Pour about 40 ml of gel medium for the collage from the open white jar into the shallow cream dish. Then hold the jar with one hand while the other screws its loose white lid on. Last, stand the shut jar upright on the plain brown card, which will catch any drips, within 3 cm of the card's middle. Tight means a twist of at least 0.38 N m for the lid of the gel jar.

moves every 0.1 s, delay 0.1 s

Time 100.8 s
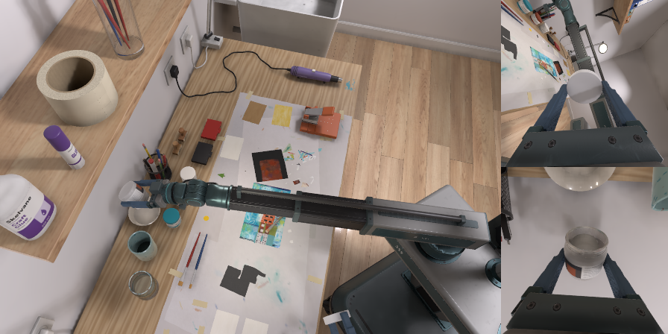C561 R401770374406531513483490402066e485750362 L554750282473500596525403507066e596750230

R501497500511496499500
R501497500512496499500
R502498500512496498500
R502498499510496499500
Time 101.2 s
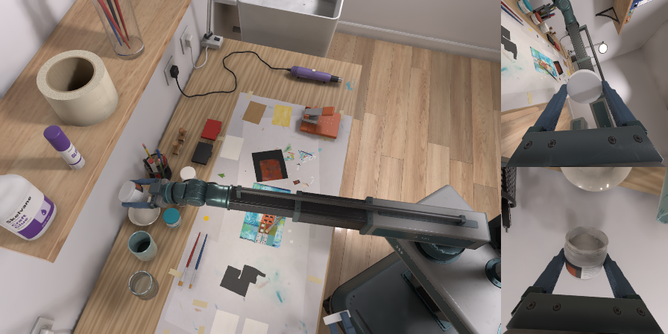C561 R401770374406531513489507401066e485750362 L554750282473500596525403507066e596750230

R501497499508497499500
R501497500
hold
R502497500497501500500
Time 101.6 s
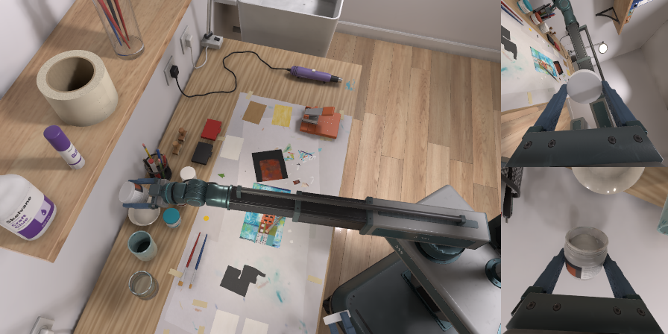C561 R401770374406531513492514401066e485750362 L554750282473500596525403507066e596750230

R501497500494502501500
R501497500491503501500
R501497500490503501500
R502497499493502501500
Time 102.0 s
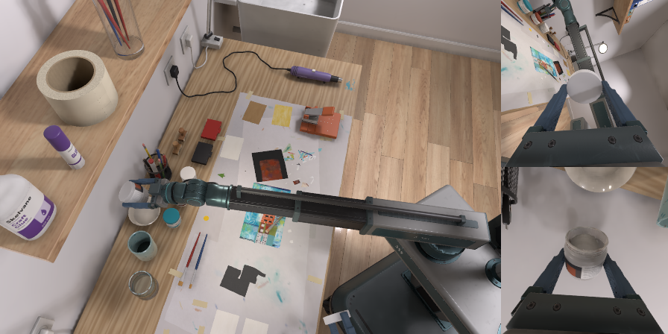C561 R401770374406531512488503401066e485750362 L554750282473500596525403507066e596750230

hold
R501497499
hold
hold
